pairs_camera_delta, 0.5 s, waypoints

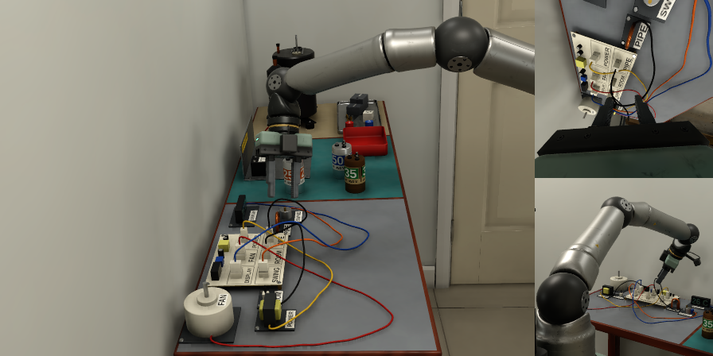R 32 29 1333, -1 99 -11, 96 4 27, 39. Camera 700, -8 -91 -41

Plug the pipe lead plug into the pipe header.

position x=+21 y=-11 z=-41 rotation rx=+26.6 ry=-38.1 rz=+8.5 grip=+14
